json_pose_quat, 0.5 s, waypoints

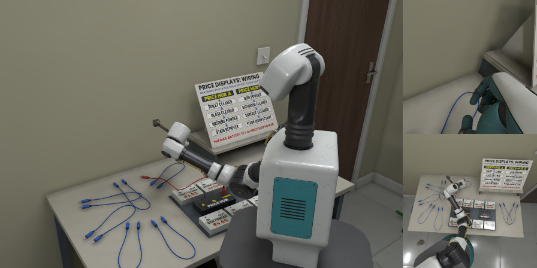R 536 -530 123, 42 -9 -90, -5 -100 8, 9, tips 18 30 106, 18 64 108, 7 44 74, -10 40 66, -21 39 59. Base. Camera -4 838 899, 25 -87 -42, -96 -29 2
{"arm": {"position": [0.536, -0.530, 0.123], "rotation": [0.042, 0.975, -0.017, 0.216], "gripper": 0.009, "thumb": [0.018, 0.030, 0.106], "index": [0.018, 0.064, 0.108], "middle": [0.007, 0.044, 0.074], "ring": [-0.010, 0.040, 0.066], "little": [-0.021, 0.039, 0.059]}, "base": [0.000, 0.000, 0.000]}

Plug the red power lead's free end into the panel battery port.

{"arm": {"position": [0.606, -0.497, 0.048], "rotation": [-0.009, 0.965, 0.032, 0.261], "thumb": [0.018, 0.029, 0.106], "middle": [0.007, 0.043, 0.073]}}
